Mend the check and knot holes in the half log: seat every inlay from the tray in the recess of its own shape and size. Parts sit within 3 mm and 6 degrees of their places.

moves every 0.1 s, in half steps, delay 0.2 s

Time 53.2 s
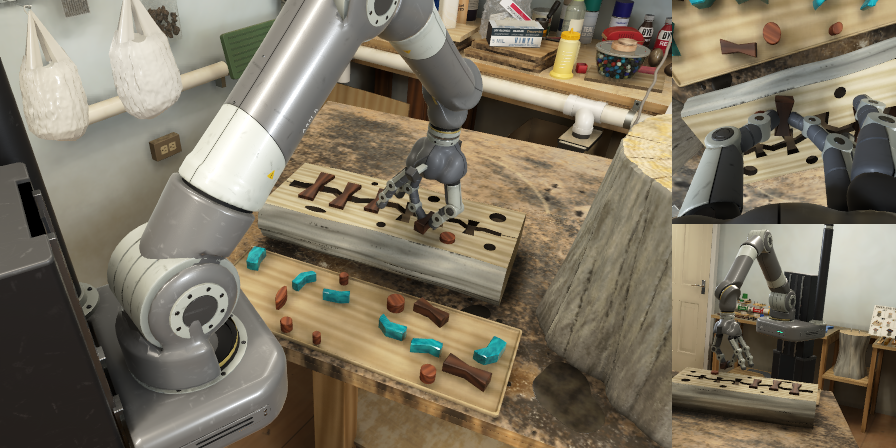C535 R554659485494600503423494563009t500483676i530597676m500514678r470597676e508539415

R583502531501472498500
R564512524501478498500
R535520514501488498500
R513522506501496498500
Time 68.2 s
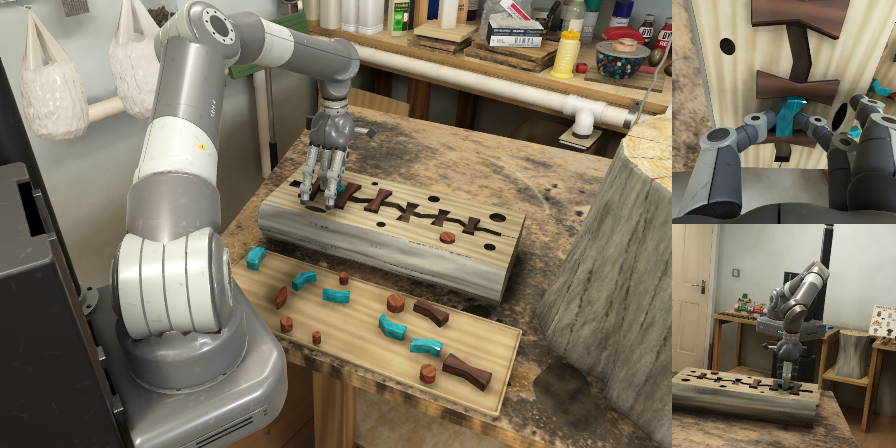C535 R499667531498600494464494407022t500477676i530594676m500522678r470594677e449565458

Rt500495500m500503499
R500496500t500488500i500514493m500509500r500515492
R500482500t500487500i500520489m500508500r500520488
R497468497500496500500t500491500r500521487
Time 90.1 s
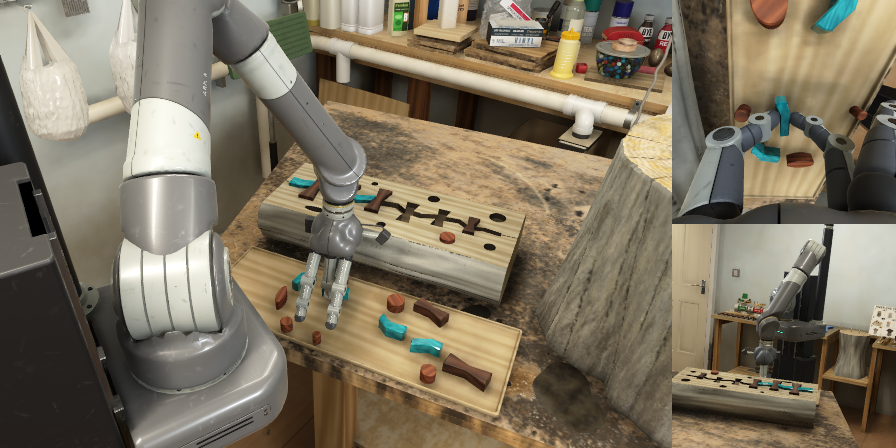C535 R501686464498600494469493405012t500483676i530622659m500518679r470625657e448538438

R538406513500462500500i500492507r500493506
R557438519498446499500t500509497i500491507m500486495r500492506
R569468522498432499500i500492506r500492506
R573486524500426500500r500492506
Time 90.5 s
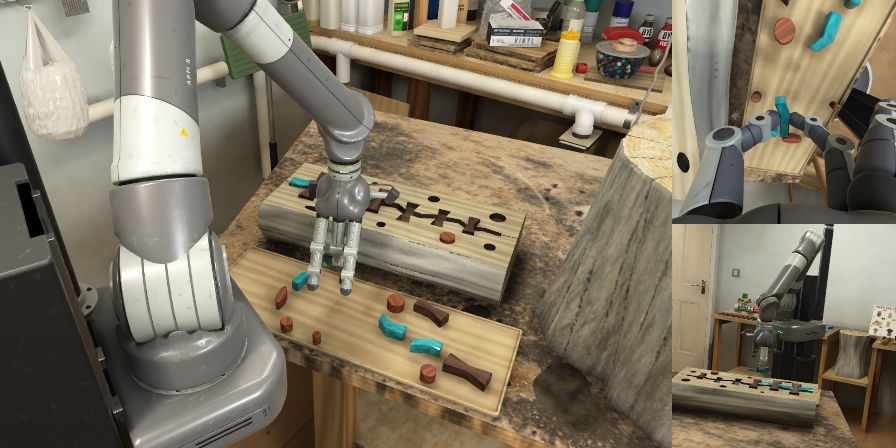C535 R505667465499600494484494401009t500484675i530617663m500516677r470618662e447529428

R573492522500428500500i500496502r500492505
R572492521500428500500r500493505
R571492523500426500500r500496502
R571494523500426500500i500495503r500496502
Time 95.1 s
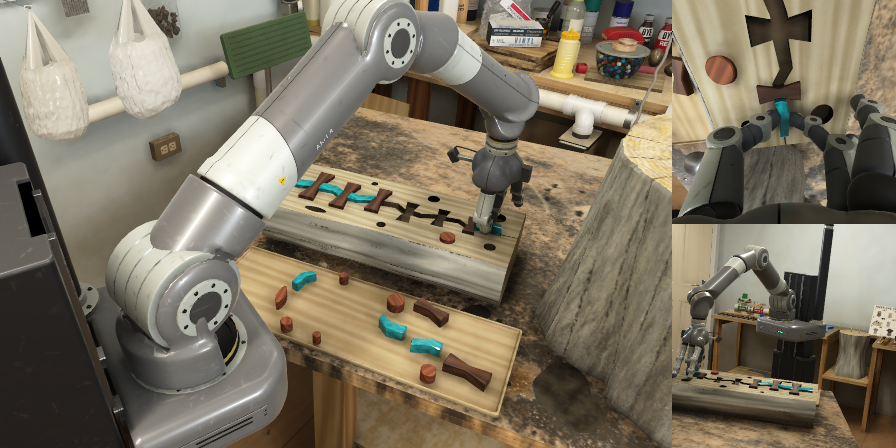C535 R582667490504600506554493584009t500484676i530595676m500516678r470603673e512554428

R500500500t500504498m500493497r500503498
R500502500t500501500m500499500r500501500
Rt500498500m500501500
Rt500497500m500503500
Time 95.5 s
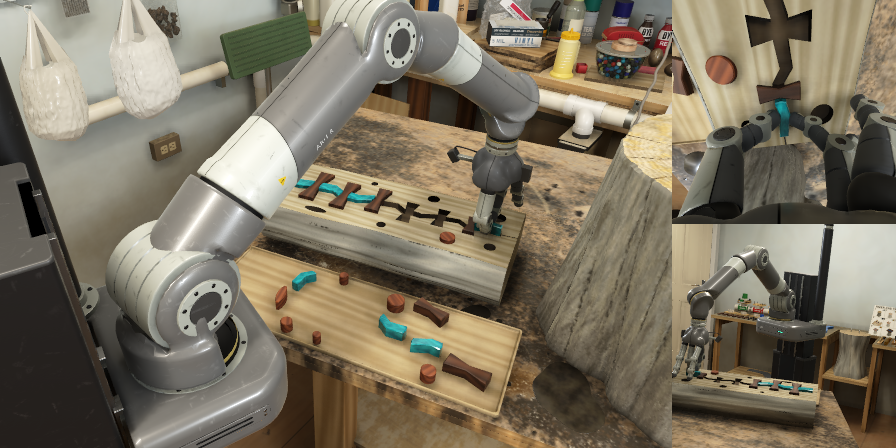C535 R582667490504600506554493584009t500483676i530595676m500516678r470603674e512554428

R500498500t500496500m500504500
R501496498t500490500i500508496m500508500r500506496
R499482493t500490500i500519490r500513491
R495470482t500492500i500520489m500506500
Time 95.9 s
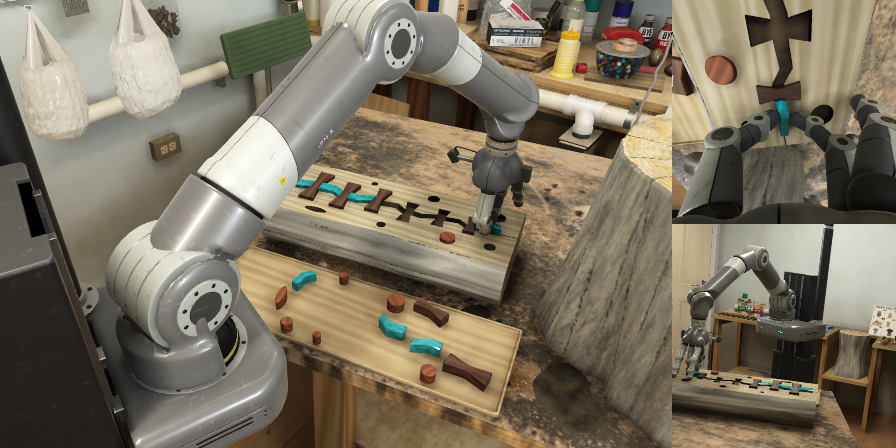C535 R582667490504600506554493584015t500481676i530595676m500519678r470603673e512554428

R485474447i500519488r500512491
R475488410499502502500i500513490r500510492
R470498387i500509492r500508493e473436448
R466502381499502502500r500506495
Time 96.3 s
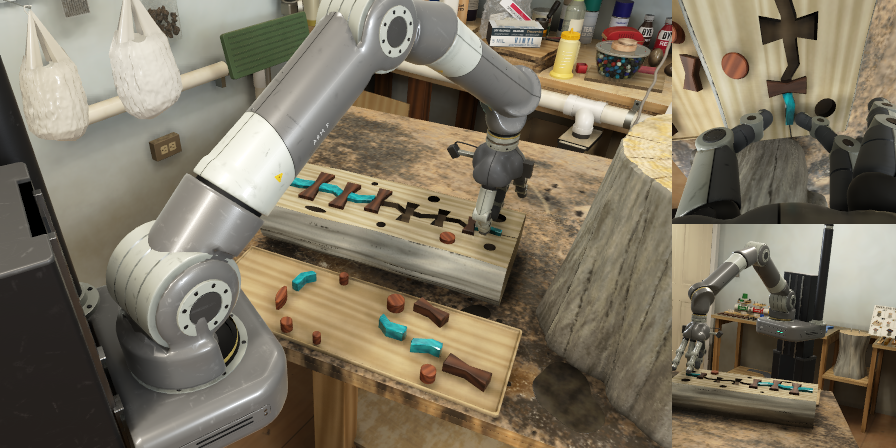C535 R579662481504600506554493584031t500472676i530617664m500526678r470617664e509544421

R462506380499504502500i500503497
R464506376
R467506375497504501500
R465506379
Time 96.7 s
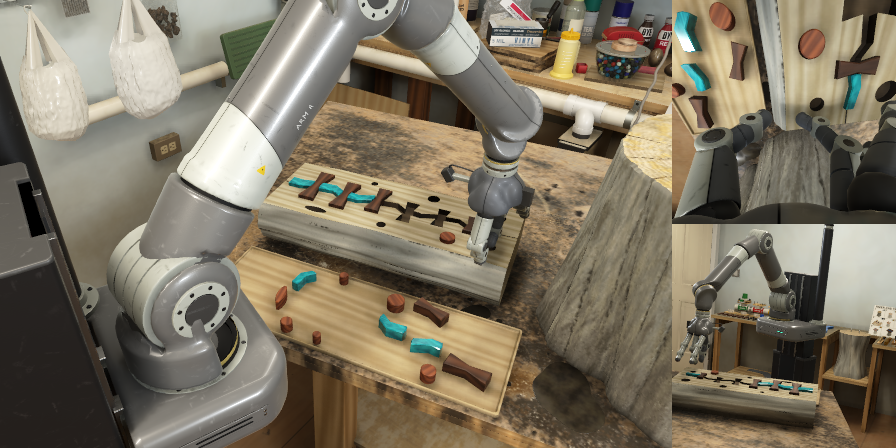C535 R572663455504600506556493582032t500471676i530624657m500526678r470625657e503531407

R464510381
R467520384499502502500
R473546400
R479572425497502501500
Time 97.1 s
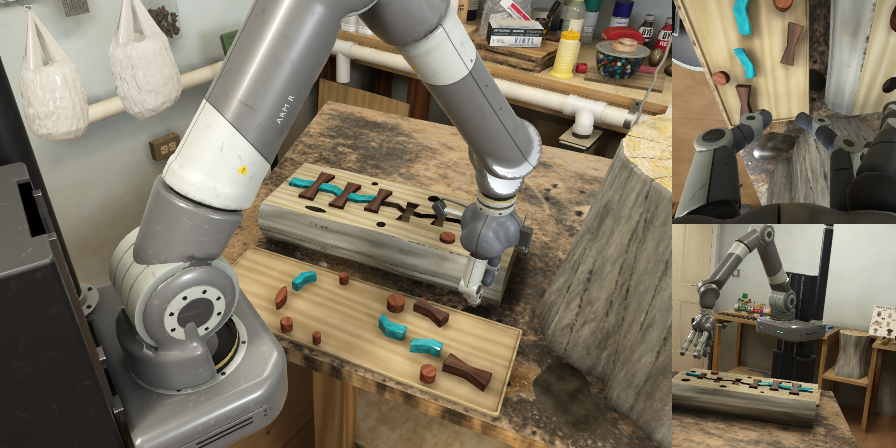C535 R564665428504600506557493582032t500471676i530624657m500526678r470625657e499524395

R489580457497502501500
R494572484
R498552495
R499532497
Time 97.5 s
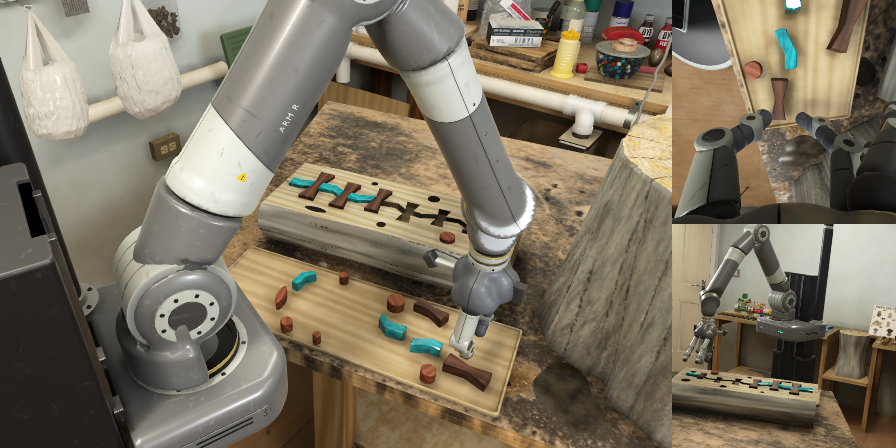C535 R560680414503600505559494581032t500471676i530624657m500526678r470625657e508529394

R500514500
hold
hold
hold
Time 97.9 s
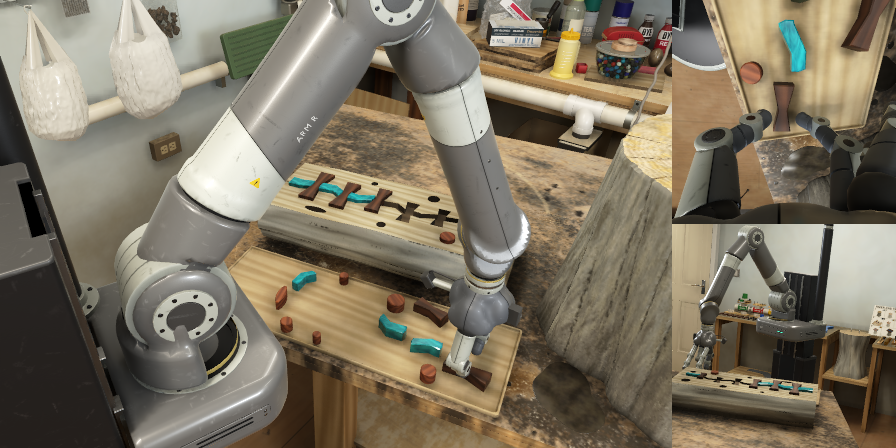C535 R560686414503600505559494581032t500471676i530624657m500526678r470625657e511531395

R500516500t500505500m500495500
R500530500
R500532500t500505500
R500522500t500505500m500495500
R500510500t500505500m500495500
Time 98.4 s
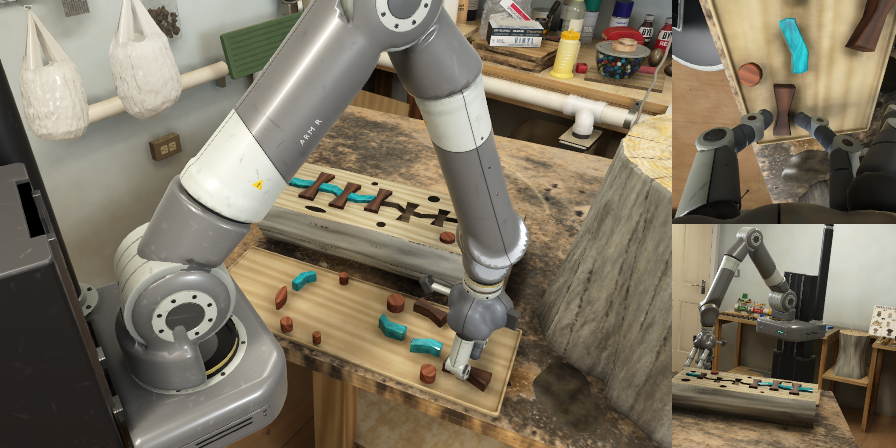C535 R560690414503600505559494581025t500475676i530624657m500523678r470625657e514534396

Rt500505500m500495500
Rt500505500m500495500
R500498500t500505500m500495500
R500482500t500501500m500499500
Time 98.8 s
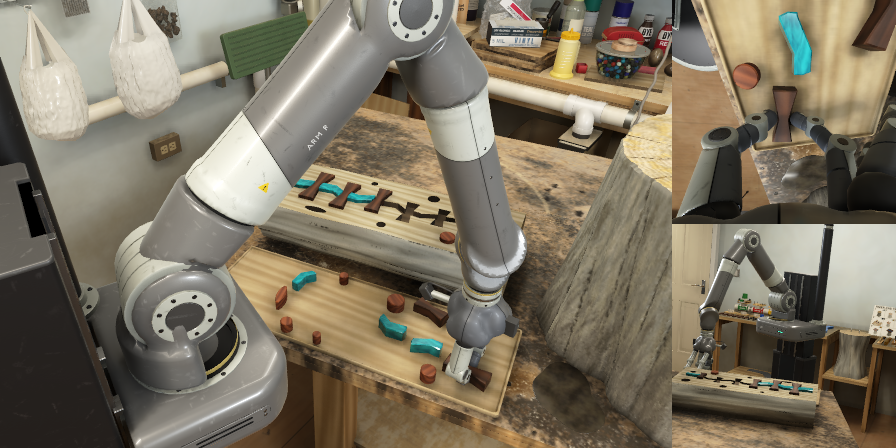C535 R560693414503600505559494581015t500480676i530624657m500518678r470625657e515535396

R499462502t500503498i500499501m500494497r500499501
R499432502t500507497i500494505m500488495r500495504
R498408505500502500500t500509496i500493506m500485494r500491507
R494398524500512500500i500492506r500492507
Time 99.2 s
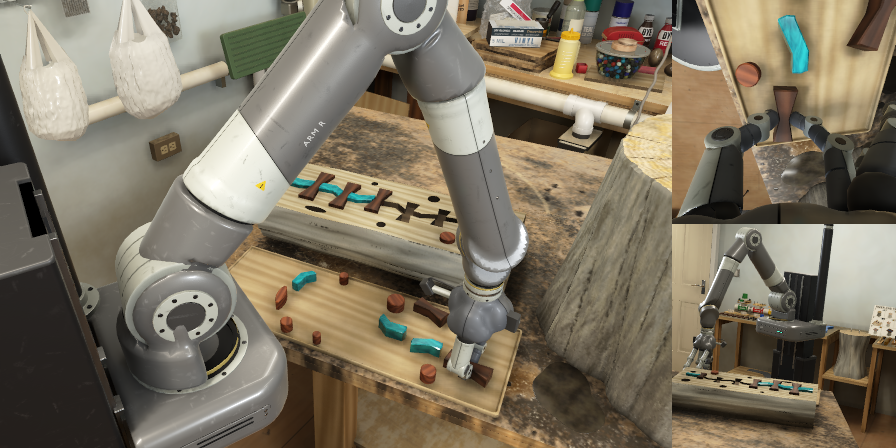C535 R560687414504600505559494581012t500481676i530624657m500516678r470624658e509530394

R489404548499522502500t500510497i500492506r500492506
R485434577499532502500i500492506r500492506
R483466596499540502500i500492505r500492506
R482486604500542500500i500492505r500492505
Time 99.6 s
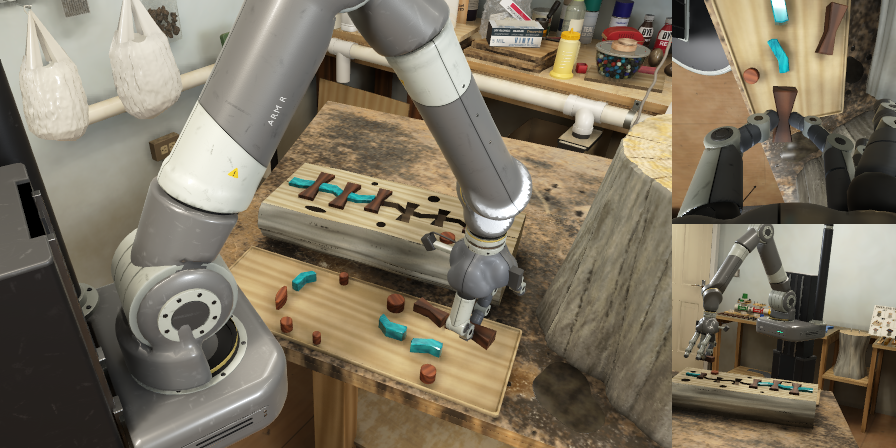C535 R558666422504600505568493573010t500482676i530615665m500515678r470614665e494522395

R481494605500542500500i500492505r500493504
R479496605500544500500i500492505r500497502
R479496605500544500500i500492505r500496502
R479496605500544500500i500491504r500496502
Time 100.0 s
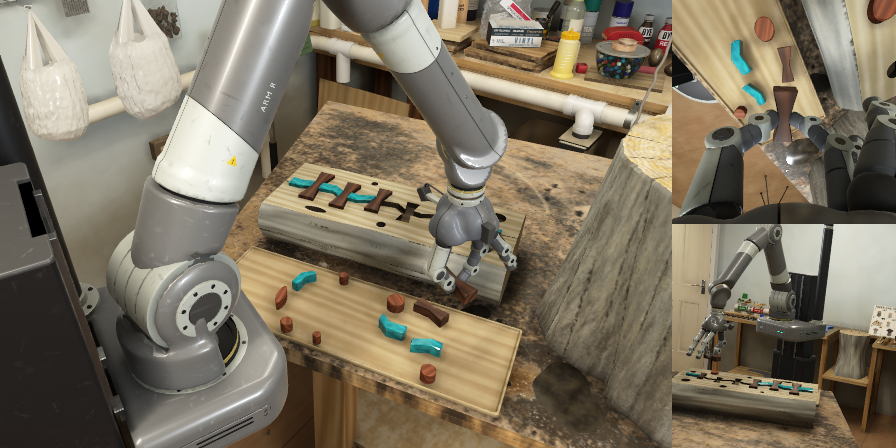C535 R554663444505600503588494547010t500482676i530605671m500515678r470605672e490524408

R479496605501544498500i500494503r500498501e475526565
R479496605503542499500i500495502r500497501e473530565
R479496605502542501500t500509496r500497501
R480496603500544500500
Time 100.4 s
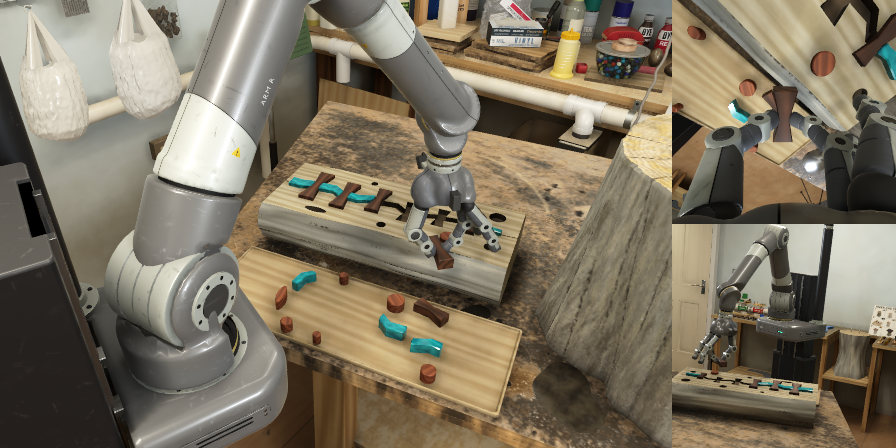C535 R550662465506600501598494519010t500482676i530597675m500515678r470601674e486529419

R481496601501544498500r500496502
R481496599501542498500r500496502
R482496593503538499500
R485498577502532501500
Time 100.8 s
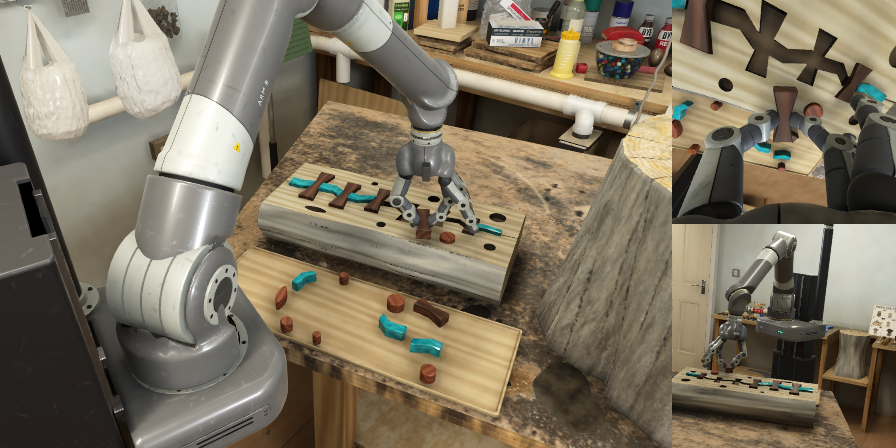C535 R545661490506600498598494482010t500482676i530595676m500515678r470598675e480540436

R489500559502526501500
R493506539501516498500
R497512521501508498500
R499508508
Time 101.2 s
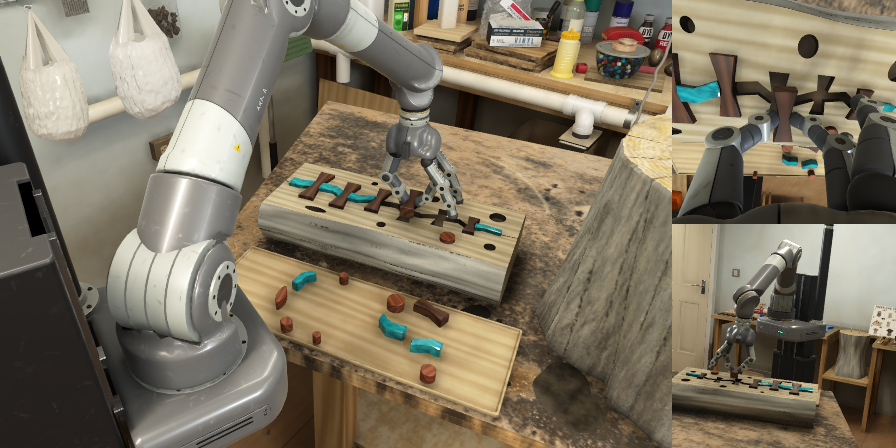C535 R542661506506600497591494459010t500482676i530595676m500515678r470595676e478548444

hold
hold
hold
hold
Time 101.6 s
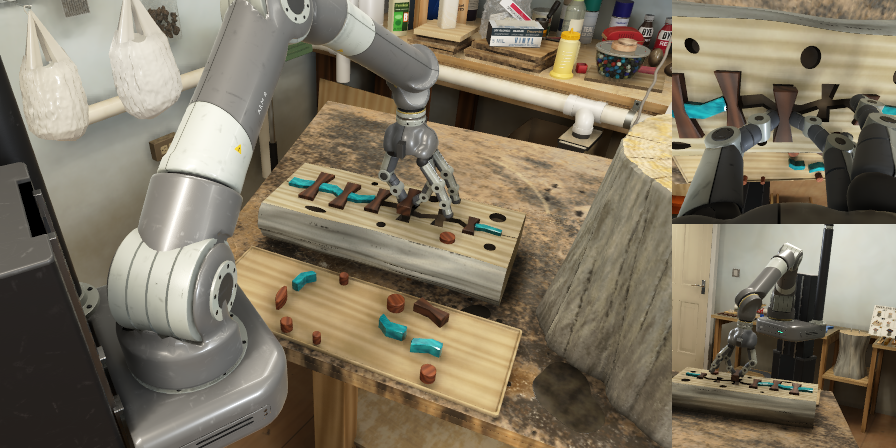C535 R542662508506600497590493457010t500482676i530595676m500515678r470595676e478549445

hold
hold
R500510500492500503500
R499518502484502506500
R499518502
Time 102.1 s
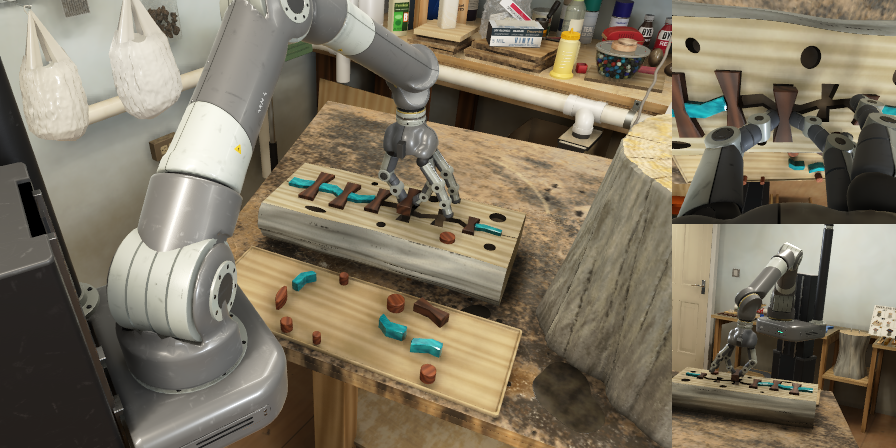C535 R542662508506600498590493457010t500482676i530595676m500515678r470595676e478549444

R500512500497500501500
R500504500
R503502503
R502506501511500494500
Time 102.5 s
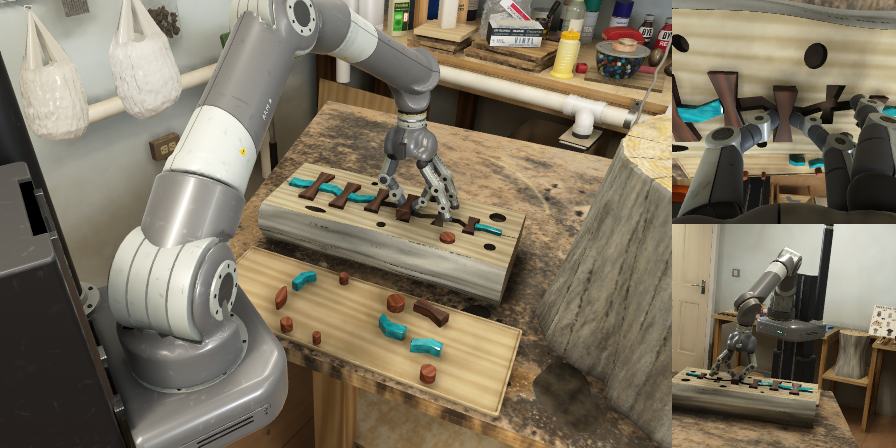C535 R541666508503599490590493457010t500482676i530595676m500515678r470595676e479554448

R498508495520500489500
R496500494517500492500
hold
hold
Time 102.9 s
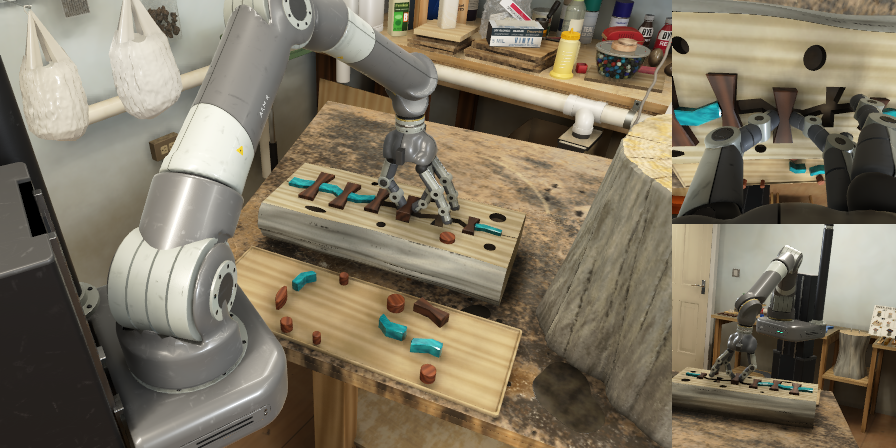C535 R541667508508600499590493457010t500482675i530595676m500515678r470595676e477549445

hold
hold
hold
hold
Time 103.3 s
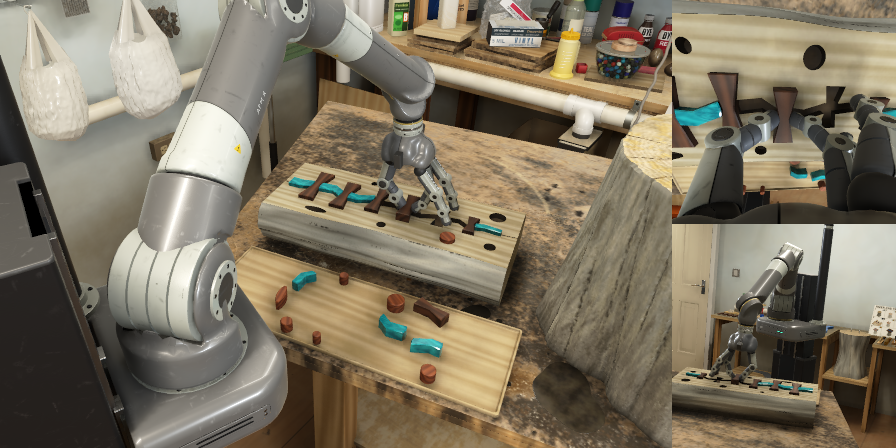C535 R541667508508600501590493457010t500482675i530595676m500515678r470595676e477549445

hold
Rt500506498m500489496
R500500500t500502499m500496499
Rt500499500m500501500
Rt500498500m500502500
Rt500497500m500503500
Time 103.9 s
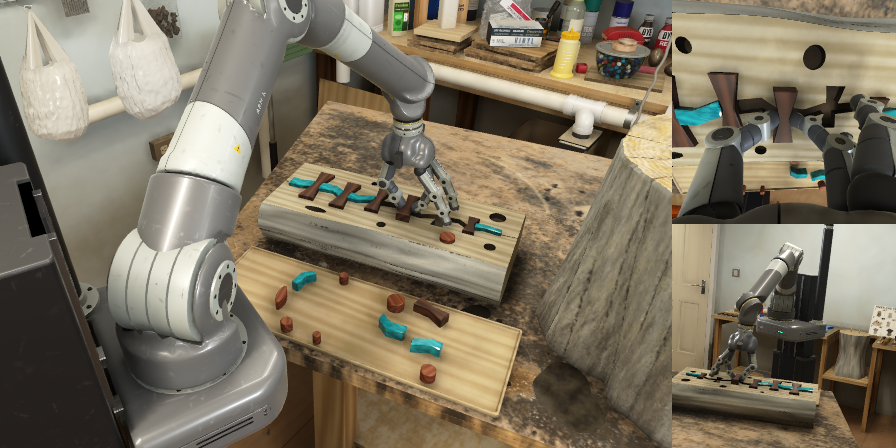C535 R541667508508600501590493457011t500482676i530595676m500516678r470595676e477549445

R501496498t500496500m500504500
R500484496t500488500i500514493m500512500r500514492
R497472488500502500500t500482500i500520489m500518500r500517491
R490474458499508502500i500522486r500517490
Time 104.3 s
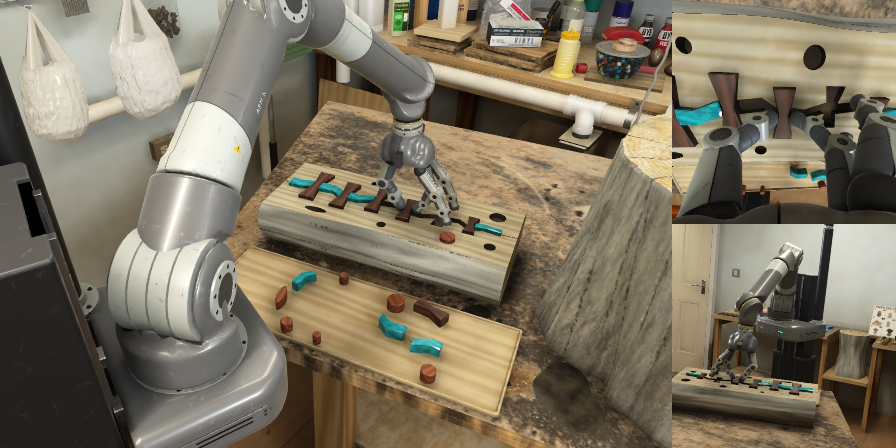C535 R541666508508600501590493457018t500478676i530595676m500520678r470595676e477548444

R485482425499514502500i500516489r500516489
R485490403498518504500i500512491r500512491
R481494392498520504500r500511491
R480500390498522504500i500504497
